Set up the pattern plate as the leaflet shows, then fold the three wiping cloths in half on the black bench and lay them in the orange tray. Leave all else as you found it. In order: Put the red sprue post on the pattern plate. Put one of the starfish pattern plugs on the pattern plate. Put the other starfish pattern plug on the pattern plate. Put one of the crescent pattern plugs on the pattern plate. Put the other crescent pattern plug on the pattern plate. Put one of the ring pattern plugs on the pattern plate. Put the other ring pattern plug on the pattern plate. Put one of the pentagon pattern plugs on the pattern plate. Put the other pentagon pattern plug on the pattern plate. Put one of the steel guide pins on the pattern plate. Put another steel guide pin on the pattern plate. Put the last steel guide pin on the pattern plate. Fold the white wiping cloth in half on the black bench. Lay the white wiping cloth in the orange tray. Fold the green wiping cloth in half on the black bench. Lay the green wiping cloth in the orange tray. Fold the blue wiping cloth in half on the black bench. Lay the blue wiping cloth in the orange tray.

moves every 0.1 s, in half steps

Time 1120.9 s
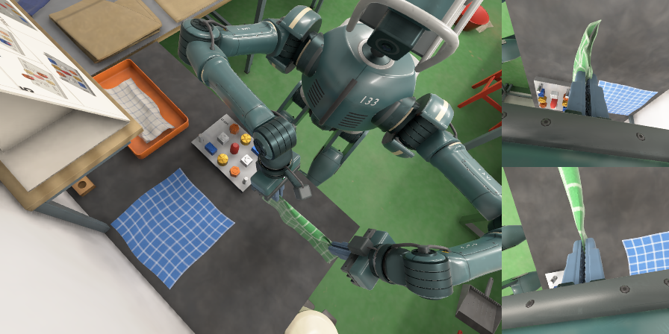C568 R544649291525594477431500427003e492611367 L576650261475594524431500428003e662609267

hold
hold
hold
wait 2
B500497500
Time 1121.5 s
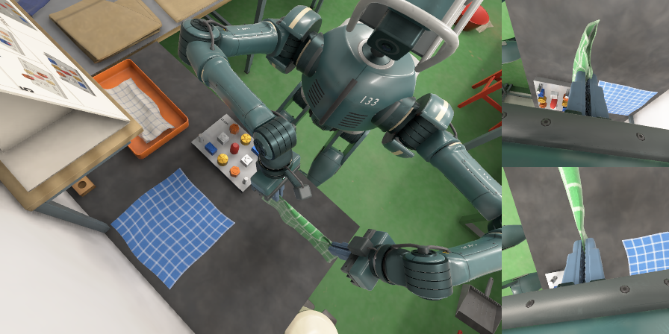C568 R544649291525594477431500427003e492611367 L576650261475594524431500427003e662610267

B499493500
B499489499
B499485499
B498482499
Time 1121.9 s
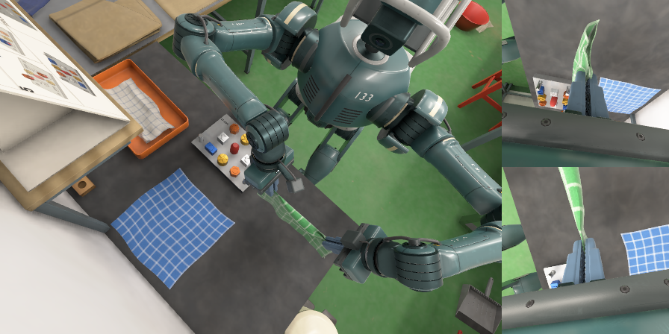C568 R540649295525594477431500427003e488611370 L571650265475594524431500428003e658610270

B498478499
B498475499
B498472499
B497470499
